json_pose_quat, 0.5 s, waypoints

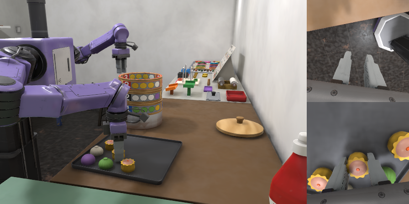R 376 -258 910, 0 0 -100, 20 -98 0, 38. L 317 389 1092, 0 0 -100, -57 -82 0, 28. Base. Camera 485 -1025 1303, 1 96 -27, 100 -1 0
{"right": {"position": [0.376, -0.258, 0.910], "rotation": [0.001, -0.995, -0.098, 0.001], "gripper": 0.038}, "left": {"position": [0.317, 0.389, 1.092], "rotation": [0.001, 0.955, -0.297, -0.001], "gripper": 0.028}, "base": [0.000, 0.000, 0.000]}

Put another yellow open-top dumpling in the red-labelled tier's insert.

{"right": {"position": [0.376, -0.248, 0.970], "gripper": 0.035}, "left": {"position": [0.318, 0.389, 1.092], "rotation": [0.003, 0.955, -0.297, -0.002]}}
